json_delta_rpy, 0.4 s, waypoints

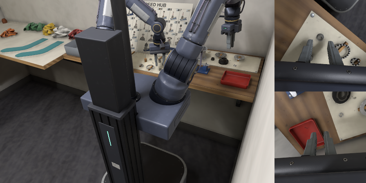R 462 -319 998, -4 -10 -99, 95 -31 0, 15. L 332 26 891, 0 0 -100, -52 85 0, 31. Base. Camera -661 -475 1501, 67 46 -58, 51 -86 -9

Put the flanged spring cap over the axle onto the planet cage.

{"right": {"position": {"x": 13.0, "y": -52.2, "z": -20.9}, "rotation": {"roll": 5.8, "pitch": -2.3, "yaw": -14.1}}, "left": {"position": {"x": -0.3, "y": -3.3, "z": -1.4}, "rotation": {"roll": 0.1, "pitch": -0.1, "yaw": -1.3}}, "base": {"forward": 0.1, "left": 0.0, "turn_left": 0.0}}
